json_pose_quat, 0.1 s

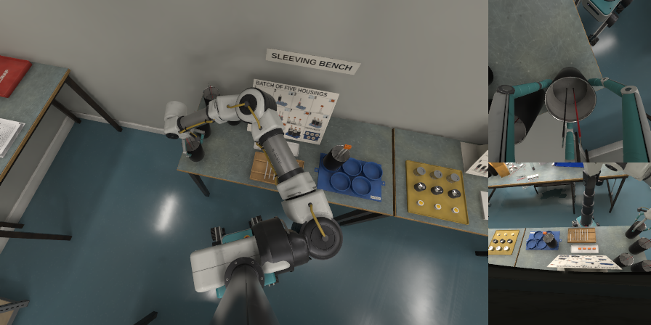R 580 121 119, 0 0 -100, -14 99 0, 83, tips 0 -47 199, 42 25 200, -41 24 200. Base. Camera 38 -16 1156, 35 -9 -93, -24 -97 0
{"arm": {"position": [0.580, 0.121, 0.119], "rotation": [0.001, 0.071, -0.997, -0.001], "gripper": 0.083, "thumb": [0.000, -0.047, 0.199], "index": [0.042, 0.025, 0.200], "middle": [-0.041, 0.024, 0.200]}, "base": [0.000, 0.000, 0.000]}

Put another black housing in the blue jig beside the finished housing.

{"arm": {"position": [0.564, 0.117, 0.145], "gripper": 0.068, "thumb": [0.000, -0.026, 0.196], "index": [0.014, 0.008, 0.194], "middle": [-0.014, 0.008, 0.194]}}
